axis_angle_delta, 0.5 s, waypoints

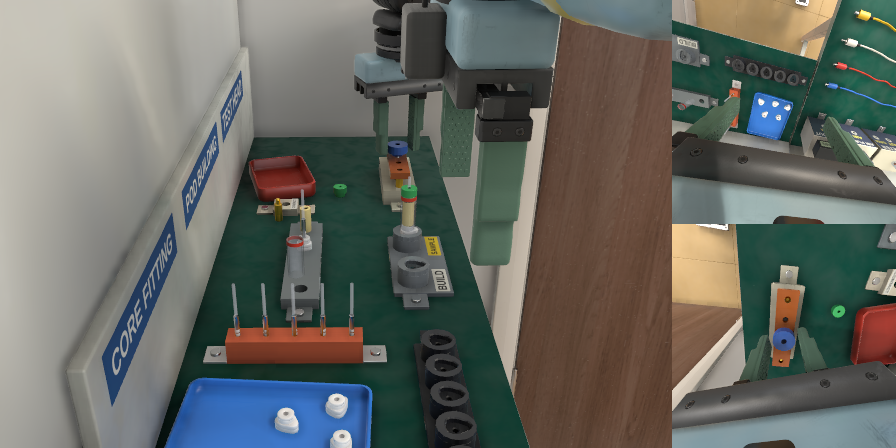R 465 -438 866, 0 0 -100, 95 31 0, 36. L 469 71 1023, 0 0 -100, 0 100 0, 110. Base. Camera 553 461 1206, 0 -89 -46, -100 1 -1

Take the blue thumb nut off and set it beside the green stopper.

right position: -0.1 0.0 -0.1; rotation: 0.00 0.00 -1.00 63.7
left position: 0.0 0.0 0.0
base: 0.0 0.0 0.0
